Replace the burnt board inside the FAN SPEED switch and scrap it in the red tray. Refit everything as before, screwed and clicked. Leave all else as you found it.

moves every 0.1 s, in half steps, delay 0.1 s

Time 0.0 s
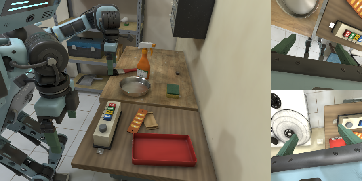C533 R459590332501600500501500600110e392536294 L478596440500600500499500400110e450554510

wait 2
L498500496498498501500
L496502491495498503500
L490504485491496504500
L488504479488494508500e499500503
L482502473485492510500e497496504
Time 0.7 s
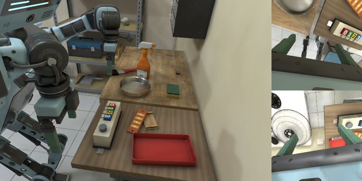C533 R459590332501600500501500600110e392536294 L477597437497600494502494400110e450555510

L479500466481488511500e498500505
L476498460478486515500e501508506
L475496457475484517500e501506506
L470492452472482520500e498504510
L468486447470478526500e499504507
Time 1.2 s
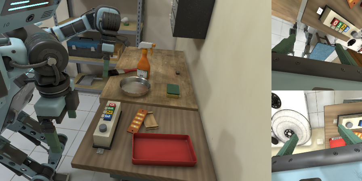C533 R459590332501600500501500600110e392536294 L470596426485595471518474405110e450555512

L468480444469476528500e500508509
L468472442468472531500e500508509
L469466441466470536500e499510512
L474458442465466542500e499510512
L479448443465464548500e499510512
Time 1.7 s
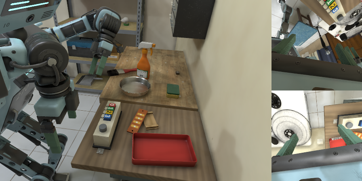C533 R459590332501600500501500600110e392536294 L462589411472576442549459423110e450557513

L485442445467462551500e501514511
L495438449469458555500e501514511
L508432456470456561500e499510512
L522430463470456566500e498512514
L534434470470456570500e499512512
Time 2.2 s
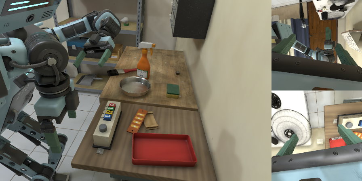C533 R459590332501600500501500600110e392536294 L461572397472537412590480462110e449559516

L548438479471454574500e498514514
L562446490473452578500e498514514
L572458498474452579500e496510515
L560486495480460570500e502512504
L541512489488468557500e505510496
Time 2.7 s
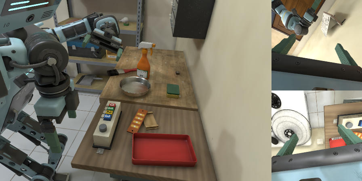C533 R459590333501600500501500600110e392536294 L477558394502501400590544502110e449562520

L554506496489464559500
L573494513486456567500
L578496529486452571500e495490504
L574516538491452573500e495492504
L565534542493452572500e497496504
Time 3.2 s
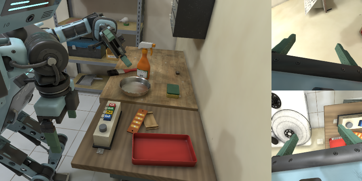C533 R459590333501600500501500600110e392536294 L496560398544504410535591521110e448562520

L550550544496452571500e497496504
L535558550500454569500e497496504
L519568553502458568500
L504572554505460566500
L489576554509460565500e496490502
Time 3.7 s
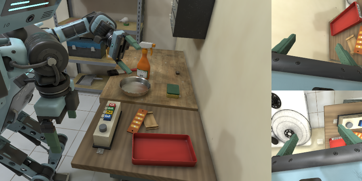C533 R459590332501600500501500600110e392536294 L504574410563536432469593520110e448561521

L473574555512462561500e499500503
L463568556515466557500
L454562556517470554500
L447554555517472549500
L441546553520474546500
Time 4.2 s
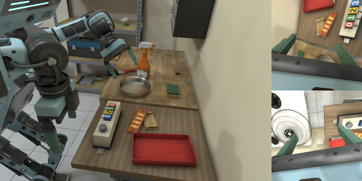C533 R459590332501600500501500600110e392536294 L493595427548578461417555509110e446559522

L438536550521478543500e500500500
L439530548519480540500
L442524546519484535500
L445516542520486532500
L448510539518488529500
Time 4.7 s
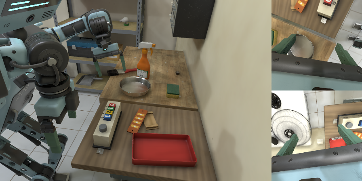C533 R459590333501600500501500600110e392536294 L476602440521596483402521499110e446558523

L454506533517490525500
L459502531517492521500
L466500526514494515500e502502499
L472500520511496513500
L478500515508498512500
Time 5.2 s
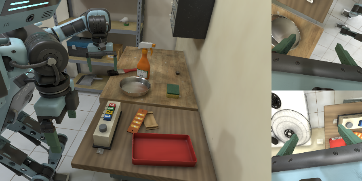C533 R459590332501600500501500600110e392536294 L465603448504600497400504493110e445558523

L485500510506498508500
L494500505
L498500501
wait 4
R496498502
R492496502503498501500
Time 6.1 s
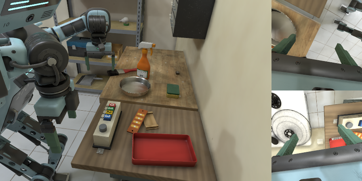C533 R459590332501600500501500600110e392536294 L463603449500600500400500492110e445557523

R488494503504496500500e488502497
R486494503506496499500e481498498
R482492504507496501500e480498496
R479490508509494500500e478500495
R476490510511494499500e475502494
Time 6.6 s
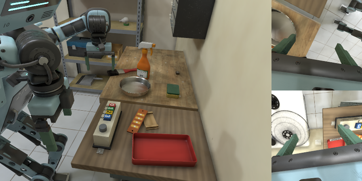C533 R455588333500600506498494600110e387536292 L463603449500600500400500492110e445557523

R473488509513492500500e470504492
R469486510513490500500e470504492
R467486514515490499500e468506493
R466484517517490498500e465508492
R464484517519488498500e463512492
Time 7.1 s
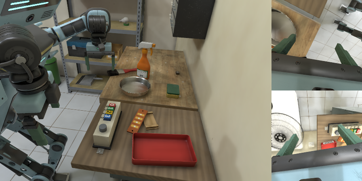C533 R448585336500599517490483598110e380537290 L463603449500600500400500492110e445557523

R462486518519486498500e462514490
R464486517521486497500e463520489
R465486515522486496500e464528484
R469490510523486493500e464536482
R476494505522486491500e472546478
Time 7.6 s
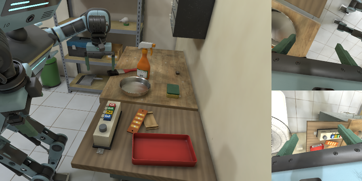C533 R437580341500593538475463590110e368544286 L463603449500600500400500492110e445557523

R484500499522486491500e483558475
R496508495523486489500e491566473
R505516493523486487500e503574474
R513524494519484489500e519580475
R521530498517482489500e536584478
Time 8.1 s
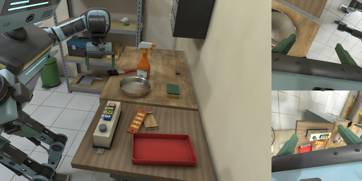C533 R435582340503582557459449576110e367564279 L463603449500600500400500492110e445558523

R532534507514480489500e549582483
R538536515512476488500e561576488
R542538526508474489500e573574496
R542536537506472488500e584564504
R541532549501470488500e588546513
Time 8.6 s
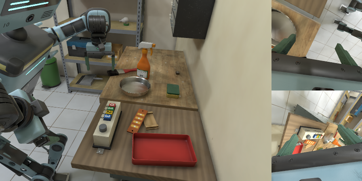C533 R443591343498575566441446560110e381581277 L463603449500600500400500492110e445557523

R540526556498468487500e592532520
R539522561494468487500e589520523
R535522563489468487500e594506532
R531518565487468486500e589496537
R528514567486468485500e584486541
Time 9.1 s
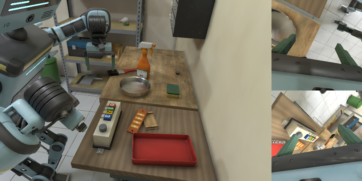C533 R455599361486579560418457538110e411589285 L463603449500600500400500492110e445557523

R524512564483468484500e579478544
R522510558479470484500e574470546
R519508553477472485500e566460548
R519508549477474485500e556456546
R516506543477476485500e550454549
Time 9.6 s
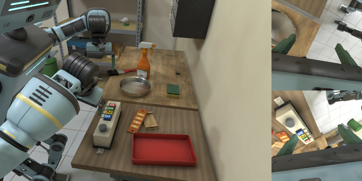C533 R461602377484591539405475518110e430579298 L463603449500600500400500492110e446557523

R515504535477478485500e542456546
R514504529478480486500e533456544
R512504525479482488500e529460541
R513500523480484487500e524460540
R511500519480486487500e519464535
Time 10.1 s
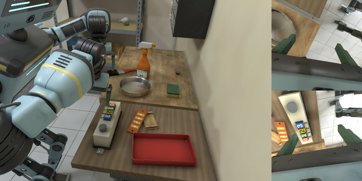C533 R465603385490598518401489503110e438570308 L463603449500600500400500492110e446558523

R509500514484490490500e512466530
R509500509487490491500e508468525
R507500505488492493500
R504498505491496495500 L500498500
R504500503495498498500
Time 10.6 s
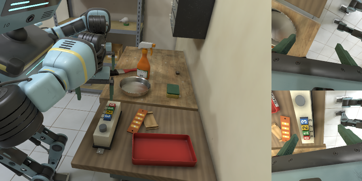C533 R467603389499600503400499494110e442561316 L463603449500600500400500492110e445557523

hold
R500500500499500498500
hold
hold
hold
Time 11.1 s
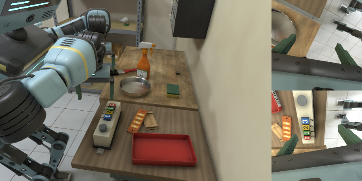C533 R468603389500600500400500493110e442561318 L463603449500600500400500492110e445558523

B502501496
B510504483
B521509465
B530512451
B534513445
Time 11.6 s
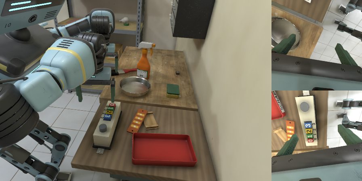C533 R472603382500600500400500502110e440561313 L473603442501600500400501502110e462558517

B531512449
B523510461
R496498500 L496498500500500500500 B512505479
hold
hold
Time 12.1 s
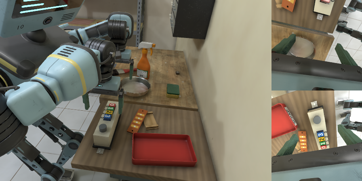C533 R477603372500600500401500514110e437561308 L486603432500600500401500514110e484558508

hold
hold
hold
hold
hold
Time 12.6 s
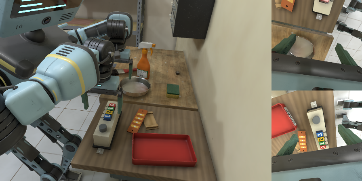C533 R477603373500600500401500514110e437561308 L485603432500600500401500513110e483558508

R497510495500500500460 L492510488500500500465
R497522490500500500460 L484522472
R497526486500500500460 L473538453
R497522486500498500460 L461550439
R498514492500498500470 L458554432
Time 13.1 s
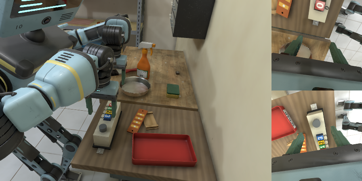C533 R476607370500600500401500513060e435564305 L479610422500600500401500514075e486560499

L460552435e510514429
L468540449e505508446
L479528466e503508465
L489514483
hold
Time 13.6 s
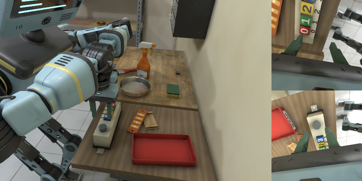C533 R476608370500600500401500513044e435564305 L472620410500600500401500514075e488563485

hold
hold
R500514500
R500530500
R500548500
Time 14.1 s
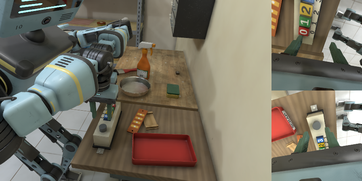C533 R476611370500600500401500513044e436566305 L472620410500600500401500514075e488563485

R500556500
R500552500e499518494
R500538500
R500520500
R500510500
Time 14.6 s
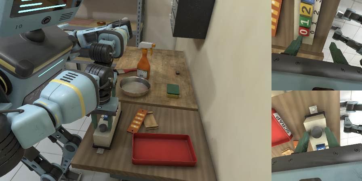C533 R476623370500600500401500513044e436570304 L472620410500600500401500514075e488563485

hold
hold
R500498500500502500474
hold
R500500500
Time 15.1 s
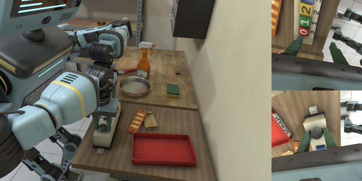C533 R476623370500600500401500514029e436571304 L472620410500600500401500514075e488563485

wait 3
R500492500
R500484500
R500476500
R500476500
R500472500
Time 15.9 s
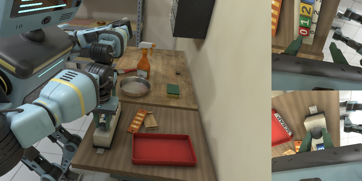C533 R476620370500600500401500514028e436569304 L472620410500600500401500514075e488563485

R499466498
R499464489
R499470476
R498486450
R496502428e454508460
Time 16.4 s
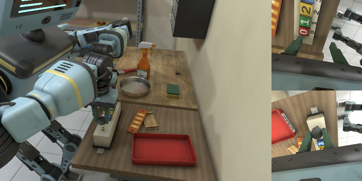C533 R476612367500600500401500514028e434566303 L472620410500600500401500514075e488563485

R496518424e452512461
R496530433
R496554455
R498574479
R500586491
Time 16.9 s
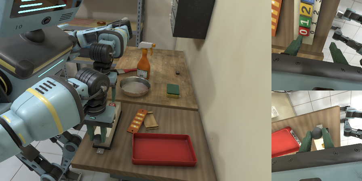C533 R475621349500600500401500514028e423574293 L472620410500600500401500514075e488563485

R501586497e497532495
R498568501
R499544503
R500522500
R500506500
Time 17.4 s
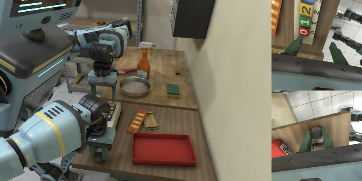C533 R475639349500600500401500514028e423580293 L472620410500600500401500514075e488562485

hold
hold
R500500500501498502500
R500504500
R500508500
